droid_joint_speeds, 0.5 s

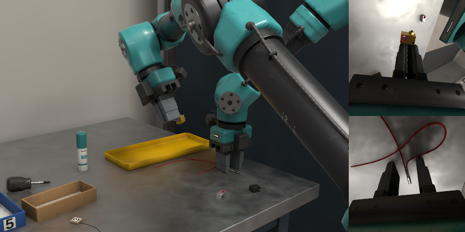R joints -20 49 100 -29 42 43, 642 -61 12, 1 0 -100, 0 -100 0, 32. L joints -16 56 57 -1 100 116, 681 94 153, -52 -14 -84, -85 -3 53, 5. Camera -155 692 437, 78 -57 -27, -59 -81 2

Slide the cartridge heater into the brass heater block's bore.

[0.00, 0.00, 0.00, 0.00, 0.00, 0.00, 0.99, 0.00, 0.00, 0.00, 0.00, 0.00, 0.00, 1.00]
